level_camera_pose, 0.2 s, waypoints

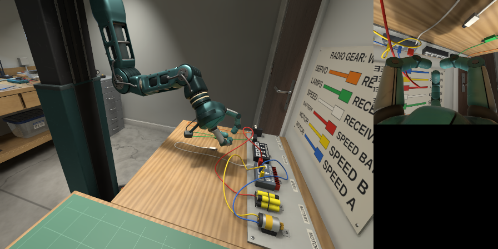R 161 268 491, 70 70 10, 16 -29 94, 20, tips 0 -18 136, 16 9 137, -16 9 136. Base. Camera 353, 2 42 91, 100 -5 0
R540567373570570510516471594020t500500500i500500500m500500500 B500500500

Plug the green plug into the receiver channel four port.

R533564383593537507528420554020i500500499 B500500499
